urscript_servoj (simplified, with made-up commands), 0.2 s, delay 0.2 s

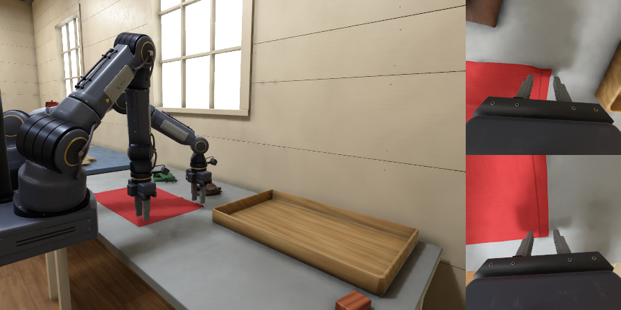R joints -31 52 -13 124 -36 14 57, 333 -77 836, 0 1 -100, 0 -100 -1, 41. L joints -32 82 -17 49 -2 59 29, 578 -77 837, 0 1 -100, 0 -100 -1, 41. Torso joints 569. Base. Camera -101 -921 1208, 71 68 -17, 70 -72 3
right: servoj([-0.5378, 0.9091, -0.2224, 2.1725, -0.6196, 0.2488, 1.0005])
right: rq_move(161)
left: servoj([-0.5573, 1.4346, -0.2884, 0.8605, -0.0317, 1.0286, 0.5125])
left: rq_move(159)
set_torso([0.569])
set_base([0.000, 0.000, 0.0000])

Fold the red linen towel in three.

right: servoj([-0.5525, 0.9984, -0.2605, 2.1550, -0.6258, 0.1707, 1.0182])
left: servoj([-0.5461, 1.4796, -0.2867, 0.8525, -0.0321, 0.9909, 0.5156])
